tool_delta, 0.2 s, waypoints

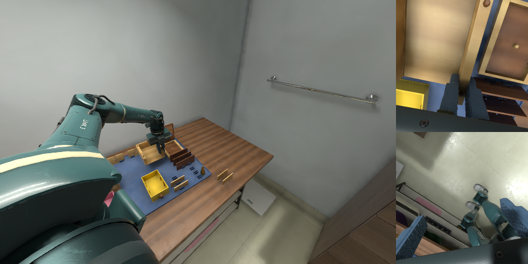R 432 204 -7, 0 100 -1, 0 -1 -100, 110. L -202 528 601, 0 100 0, 81 0 59, 11. Base. Head 40 34. Camera 623, 0 56 83, 100 0 0

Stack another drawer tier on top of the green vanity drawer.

R500500499500500500500 L500500458500500500489 B499500500
